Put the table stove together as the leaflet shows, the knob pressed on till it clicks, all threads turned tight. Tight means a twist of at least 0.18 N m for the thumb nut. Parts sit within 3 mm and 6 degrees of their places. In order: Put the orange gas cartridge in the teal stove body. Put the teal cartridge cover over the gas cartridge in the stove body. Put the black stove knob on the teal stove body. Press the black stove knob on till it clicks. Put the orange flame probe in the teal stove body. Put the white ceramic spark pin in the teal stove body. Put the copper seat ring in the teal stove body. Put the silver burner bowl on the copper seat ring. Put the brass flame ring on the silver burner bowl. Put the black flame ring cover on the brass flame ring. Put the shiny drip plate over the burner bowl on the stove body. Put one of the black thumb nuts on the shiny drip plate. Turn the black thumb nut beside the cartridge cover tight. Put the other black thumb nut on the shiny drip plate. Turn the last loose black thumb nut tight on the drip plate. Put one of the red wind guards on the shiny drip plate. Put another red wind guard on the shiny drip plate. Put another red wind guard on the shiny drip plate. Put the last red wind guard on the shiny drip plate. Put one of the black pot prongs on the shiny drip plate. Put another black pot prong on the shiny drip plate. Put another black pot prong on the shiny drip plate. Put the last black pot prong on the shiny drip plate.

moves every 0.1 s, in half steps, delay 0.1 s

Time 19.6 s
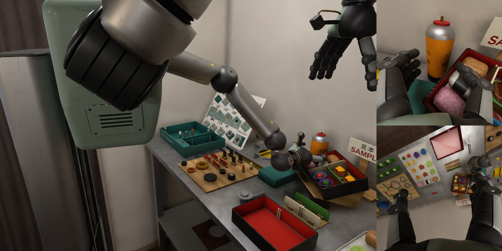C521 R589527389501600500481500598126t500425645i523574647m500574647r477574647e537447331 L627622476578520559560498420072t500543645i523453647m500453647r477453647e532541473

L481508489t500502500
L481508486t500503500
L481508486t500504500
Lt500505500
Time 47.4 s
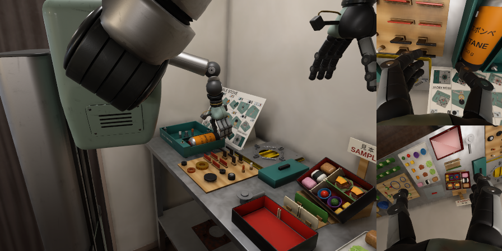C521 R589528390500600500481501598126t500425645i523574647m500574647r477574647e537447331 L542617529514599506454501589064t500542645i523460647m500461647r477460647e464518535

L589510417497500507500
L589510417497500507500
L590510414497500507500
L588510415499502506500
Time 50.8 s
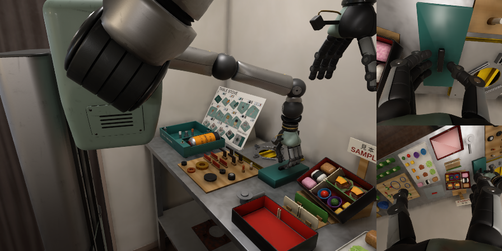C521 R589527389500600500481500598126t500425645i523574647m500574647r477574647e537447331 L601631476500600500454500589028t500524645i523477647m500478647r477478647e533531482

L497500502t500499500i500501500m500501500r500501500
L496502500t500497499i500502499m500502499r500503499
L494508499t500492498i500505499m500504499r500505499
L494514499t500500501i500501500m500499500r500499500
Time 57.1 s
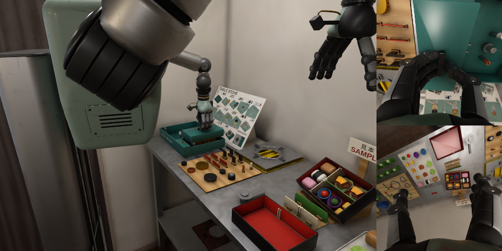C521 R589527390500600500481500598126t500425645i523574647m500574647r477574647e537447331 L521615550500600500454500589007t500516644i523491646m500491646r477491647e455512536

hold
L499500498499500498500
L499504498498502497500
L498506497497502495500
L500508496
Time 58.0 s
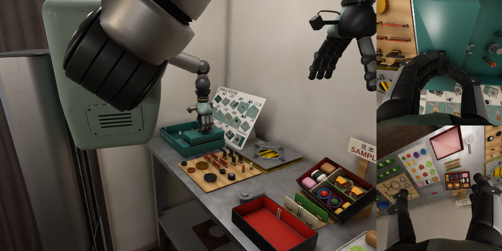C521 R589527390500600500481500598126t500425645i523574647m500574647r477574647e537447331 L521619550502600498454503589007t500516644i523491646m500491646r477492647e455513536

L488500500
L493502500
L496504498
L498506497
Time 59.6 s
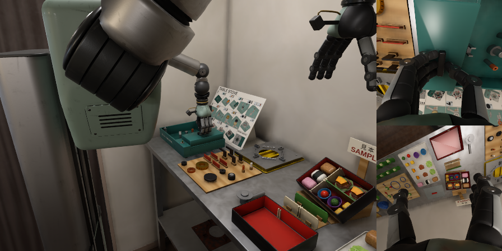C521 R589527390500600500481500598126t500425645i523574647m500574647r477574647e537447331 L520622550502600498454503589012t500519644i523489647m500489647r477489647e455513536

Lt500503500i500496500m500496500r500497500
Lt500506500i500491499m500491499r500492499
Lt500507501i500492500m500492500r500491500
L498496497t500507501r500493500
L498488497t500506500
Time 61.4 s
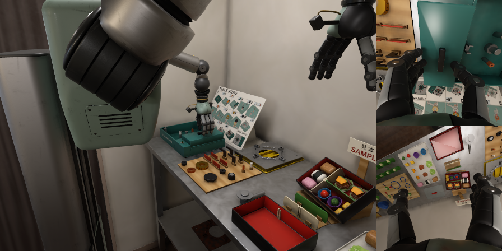C521 R589527389500600500481500598126t500425645i523574647m500574647r477574647e537447331 L520618550502600498454503589063t500539650i523447651m500458652r477447651e453513536

Lt500523495i500475484
Lt500512496i500491493r500490492
Li500496496
L498494497t500501498m500501499
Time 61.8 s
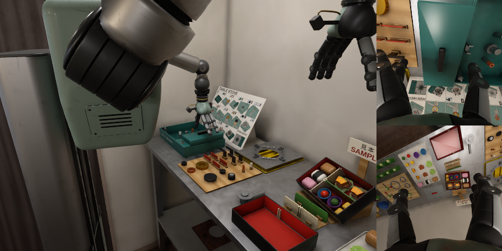C521 R589527390500600500481500598126t500425645i523574647m500574647r477574647e537447331 L520618550502600498454503589126t500574646i523400631m500427647r477398630e453513536

L501476490500498500500t500496499i500498498m500505500
L504460481500496500500t500493499m500508500
L510466460500490500500t500491500m500510500
L517480437501484502500t500490500m500510500
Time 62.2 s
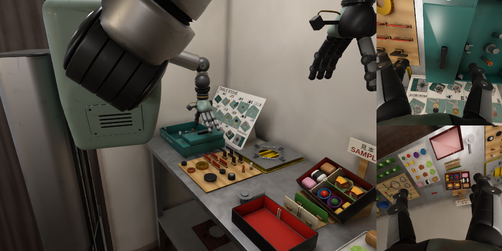C521 R589527390500600500481501598126t500425645i523574647m500574647r477574647e537447331 L521613548503600498453503588121t500570645i523400632m500432647r477397629e452512536

L526490414501478502500t500491500m500511500
L530496402501476502500t500493500m500511500
L528508403498476501500t500494500m500511500
L528518411498476501500t500494500m500511500e554496499
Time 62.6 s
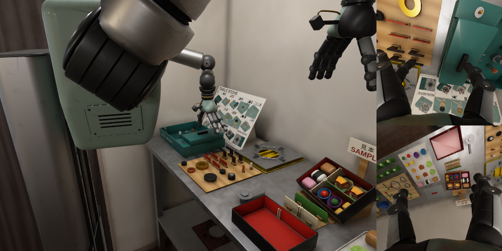C521 R589527389500600500481500598126t500425645i523574647m500574647r477574647e537447331 L527611529501600499439502579095t500560646i523400632m500447647r477397629e459512536

L530528402500474500500t500493500m500511500
L532536391502472499500t500492499m500512500
L533544386501472502500t500491499m500512500
L536542386500470500500t500491500m500512500
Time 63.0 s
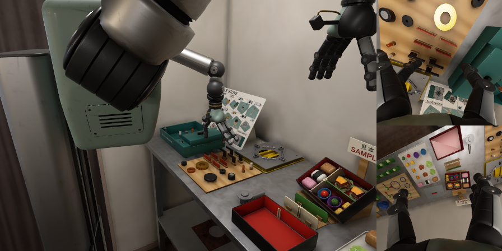C521 R589527390500600500481501598126t500425645i523574647m500574647r477574647e537447331 L533619507501600499424501565074t500552645i523400632m500460647r477397629e476514533

L535542385500470500500t500491500m500506500e602522466
L533544388500470500500t500491500m500505500
L529542401500474500500t500491500m500504500
L522540419500480500500t500491500
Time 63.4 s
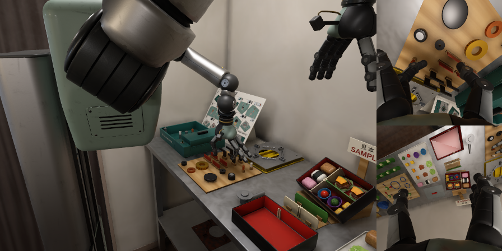C521 R589527389500600500481500598126t500425645i523574647m500574647r477574647e537448331 L541629483500600500412500547056t500543645i523400631m500468647r477397629e496520525

L512538449500488500500t500490500
L505532478502494499500t500496499m500507498
L500518493t500486497i500501500m500523493r500503502
L499504498499500498500t500498500i500498498m500499500r500500499
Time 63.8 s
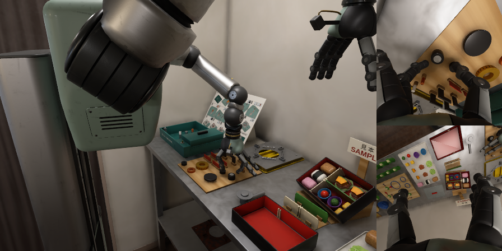C521 R589527389500600500481500598126t500425645i523574647m500574647r477574647e537447331 L544636474499600500408499540045t500535645i523400631m500472647r477397629e502525521

Lt500498500i500497497m500497501r500499499
Lt500501501i500496496m500488503
L499500498
L501508494499498498500i500496496
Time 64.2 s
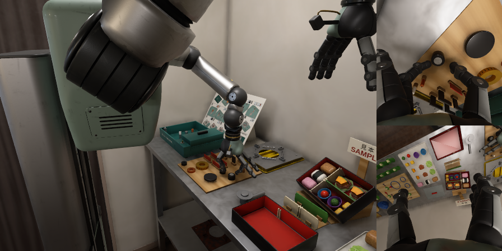C521 R589527390500600500481500598126t500425645i523574647m500574647r477574647e537448331 L544637474500600500408500540038t500531645i523402633m500474646r477397629e502525521

L502516492497498499500i500496496
L502520492
L501518494
Li500496496
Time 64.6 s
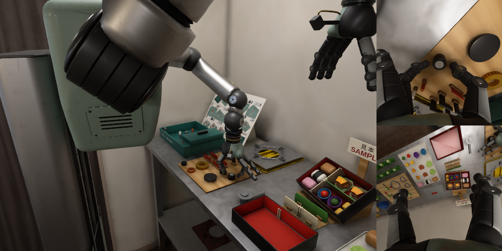C521 R589527389500600500481500598126t500425645i523574647m500574647r477574647e537448331 L544641473500600498408501539040t500530645i523402633m500472646r477397629e503528519

L497502499
hold
hold
Lt500499500i500495495m500501500
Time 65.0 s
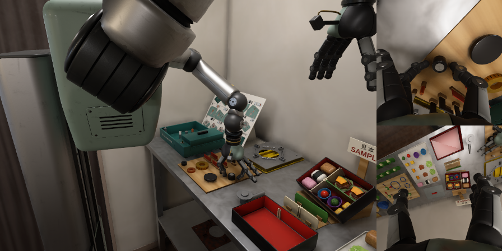C521 R589527389500600500481500598126t500425645i523574647m500574647r477574647e537448331 L544642473500600498408501539040t500530645i523403634m500472646r477397629e503528519

Lt500495500m500505500
hold
Lt500495500m500505500
Lt500495500m500505500
Lt500495500m500505500
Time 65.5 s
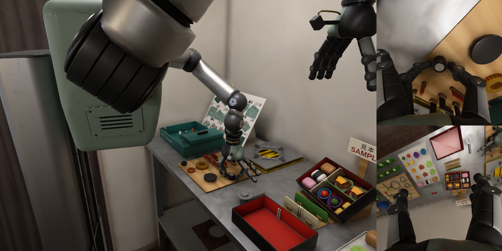C521 R589527389500600500481500598126t500425645i523574647m500574647r477574647e537448331 L544642473500600498408501539029t500525645i523402633m500478647r477397629e503528520

Lt500500501m500501500
Lt500492498i500497497m500513496r500503502
Lt500484494i500499500m500525489r500506505
Lt500477490i500503502m500534483r500506505
Li500505504m500531484r500506505
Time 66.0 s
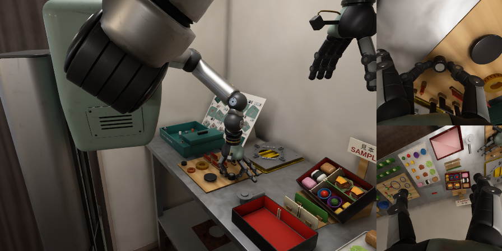C521 R589527389500600500481500598126t500425645i523574647m500574647r477574647e537448331 L544642473500600498408501539025t500524645i523403634m500481646r477401632e503528520

Lt500476490i500506505m500532485r500506505
Li500507505r500507505
Li500505503r500507504
Li500503502r500507504
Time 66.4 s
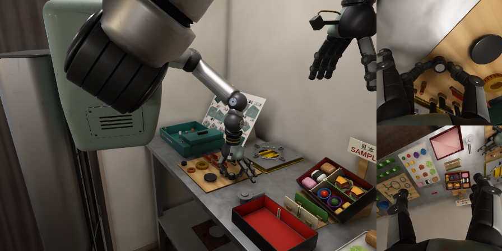C521 R589527389500600500481500598126t500425645i523574647m500574647r477574647e537448331 L544642473500600498408501539024t500523644i523410639m500481645r477408638e503528520

L498494497i500504502r500507504
L499474498i500505503r500507504e501484502
L497452502i500504502r500507504e495472508
L485446514500504500500i500504502r500506503e482470516
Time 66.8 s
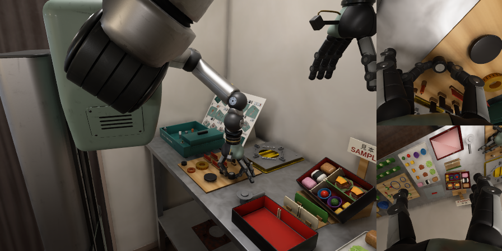C521 R589527390500600500481500598126t500425645i523574647m500574647r477574647e537447331 L545638473501600498408501539024t500523644i523415642m500481645r477416642e502525521

L469450529500508500500e462468529
L451456553503512501500i500503502r500503501
L435464573504516502500
L425468584502518503500
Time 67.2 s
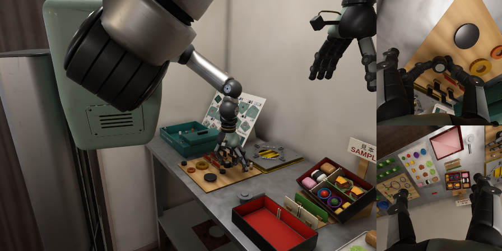C521 R589528389500600500481500598126t500425645i523574647m500574647r477574647e537447331 L539629480501600499410501544024t500523644i523418643m500481645r477421645e494519526

L423468587501520502500i500500499
L423468587504520502500
L425468586504520502500
L423466587502522503500i500503501
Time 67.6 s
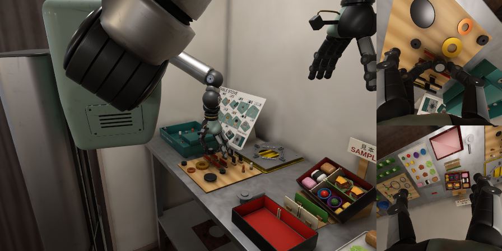C521 R588527390500600500481500598126t500425645i523574647m500574647r477574647e537447331 L521622502499600502419499558024t500523644i523419644m500481645r477422645e463514536

L423468588502520503500
L427474583504518502500
L433482577504518502500
L435490573504518502500
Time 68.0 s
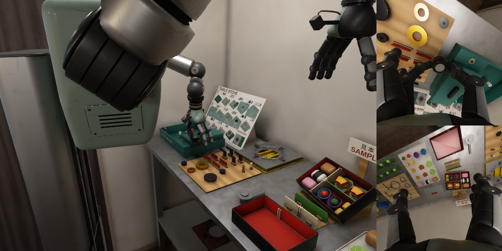C521 R589527389500600500481500598126t500425645i523574647m500574647r477574647e537447331 L505616521499600504428497569024t500523644i523422645m500481645r477422645e440513535

L441500567502516503500e438502485
L454516551502512503500e463506491
L469530534503508501500
L485534517503504501500
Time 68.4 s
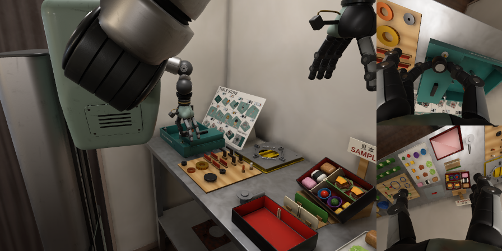C521 R589527389500600500481500598126t500425645i523574647m500574647r477574647e537447331 L494618534497600505436494577024t500523644i523422645m500481645r477422645e430514532

L495532503
L499518498
L498504497
L498498497
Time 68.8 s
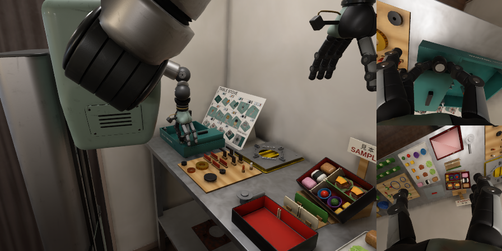C521 R589528390500600500481500598126t500425645i523574647m500574647r477574647e537447331 L493623536497600506437494577024t500523644i523422645m500481645r477422645e431514533

hold
hold
L502500499
L502502499
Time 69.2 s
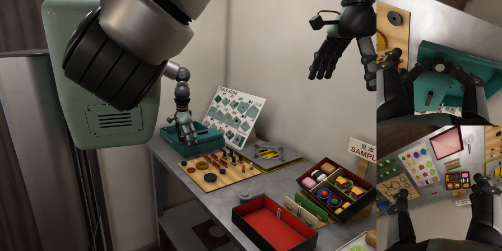C521 R589527389501600500481500598126t500425645i523574647m500574647r477574647e537447331 L493623536497600506437494577024t500523644i523422645m500481645r477422645e432514533

L500502500
L499502498
L498506497
L498508497
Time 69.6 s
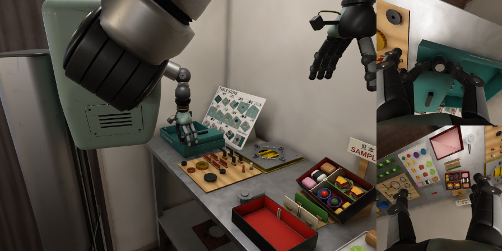C521 R589527390500600500481500598126t500425645i523574647m500574647r477574647e537447331 L493625536497600506437494577024t500523644i523422645m500481645r477422645e433514533

L499498498
hold
hold
hold
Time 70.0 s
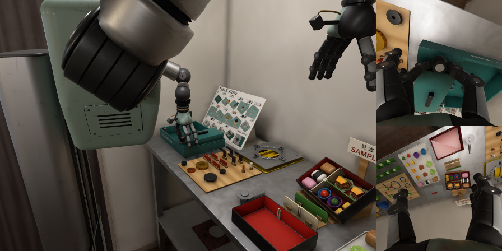C521 R589527389500600500481500598126t500425645i523574647m500574647r477574647e537447331 L493625536497600506437494577024t500522644i523422645m500480645r477422645e433514533

L496498498
hold
hold
L497496499
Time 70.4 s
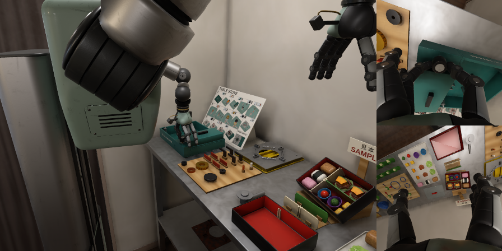C521 R589527389500600500481500598126t500425645i523574647m500574647r477574647e537447331 L493625536497600506437494577024t500522644i523422645m500480645r477422645e432514533

L497494499502500499500
hold
hold
L500500496
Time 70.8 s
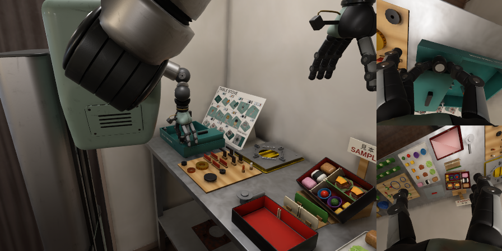C521 R589527390500600500481500598126t500425645i523574647m500574647r477574647e537447331 L493624536498600507437493577024t500523644i523422645m500480645r477422645e432514533

L498506497
L499510498
L499498498
hold
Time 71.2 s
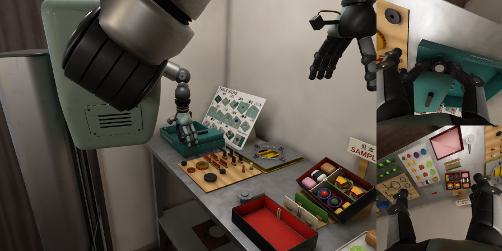C521 R589527389500600500481500598126t500425645i523574647m500574647r477574647e537447331 L493625536498600507437493577024t500522644i523422645m500480646r477422645e432514533

hold
L496498498
hold
hold
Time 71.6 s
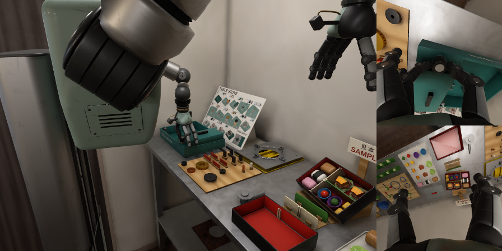C521 R589527390500600500481500598126t500425645i523574647m500574647r477574647e537447331 L493625536498600507437493577024t500522644i523422645m500480646r477422645e432514533

L498496497
L498494497
L499494498
hold
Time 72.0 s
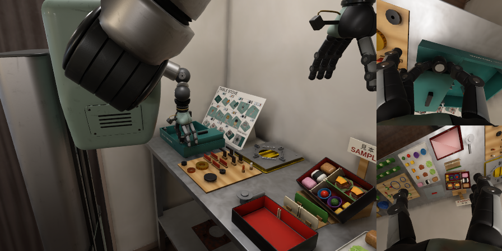C521 R589527390500600500481500598126t500425645i523574647m500574647r477574647e537447331 L493624536498600507437493577024t500522644i523422645m500480646r477422645e432514533

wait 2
L499500498
L499504498501500502500
L499508498
L499508498
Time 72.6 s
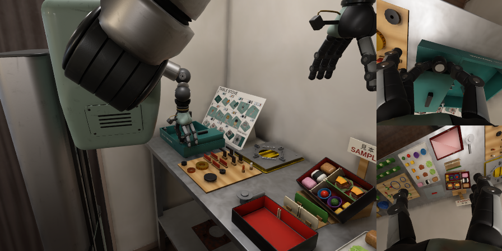C521 R589527389500600500481500598126t500425645i523574647m500574647r477574647e537447331 L493625536497600507437493577024t500522644i523422645m500480646r477422645e433514533

L499498498
hold
hold
hold
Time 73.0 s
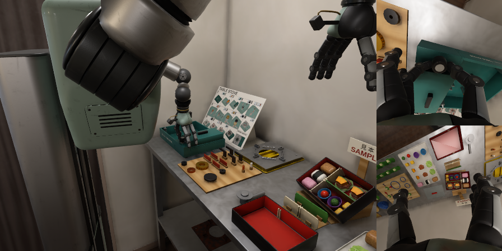C521 R589527390500600500481500598126t500425645i523574647m500574647r477574647e537447331 L493625536497600507437493577024t500522644i523422645m500480646r477422645e433514533

hold
hold
L499494498
L499492498
L499492498
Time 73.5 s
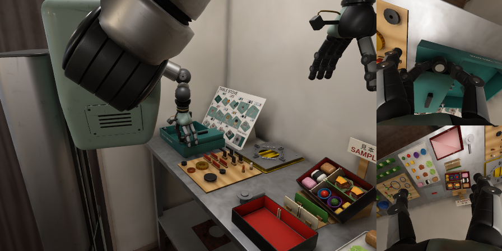C521 R589527389500600500481500598126t500425645i523574647m500574647r477574647e537447331 L493625536497600507437493577024t500522644i523422645m500480646r477422645e433514533

L498496497
hold
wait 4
L496498498
hold
